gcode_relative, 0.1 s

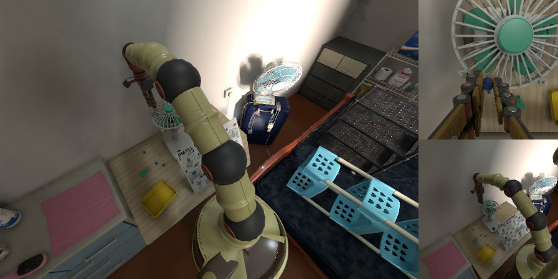R 758 -48 349, 0 -1 -100, -100 -1 0, 14. Base. Camera 37 145 966, 44 -37 -82, -64 -77 0

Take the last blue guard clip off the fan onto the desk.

G91 G1 X-5.3 Y26.5 Z-10.0 A0.0 B0.0 C0.0 S0.0
